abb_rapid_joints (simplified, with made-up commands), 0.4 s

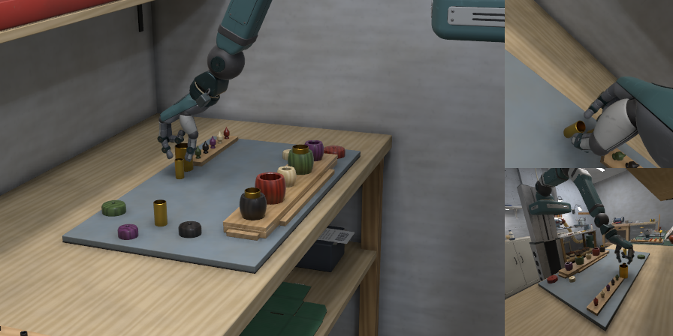R joints 4 82 73 -11 0, 702 -29 69, 0 0 -100, 100 -7 0, 17, tips 15 24 124, 15 69 125, 6 43 74. Torso joints 844. Base. Camera -90 1494 623, 36 -88 -33, -93 -37 -2
MoveAbsJ [4.0,81.7,72.5,-11.0,0.3], v10, fine, tool0;
g_MoveTo 17.0;
Set_thumb [15.0,24.3,124.0];
Set_index [15.3,69.1,125.2];
Set_middle [6.5,43.4,74.1];
Set_torso [844.4];
Set_base [0.0,0.0,0.0];

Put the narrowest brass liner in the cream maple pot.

MoveAbsJ [3.9,83.7,70.6,-11.3,0.3], v40, fine, tool0;
g_MoveTo 9.2;
Set_thumb [15.1,29.0,124.0];
Set_index [15.4,63.3,125.3];
Set_middle [5.5,43.4,74.2];
Set_base [-0.1,0.0,0.0];
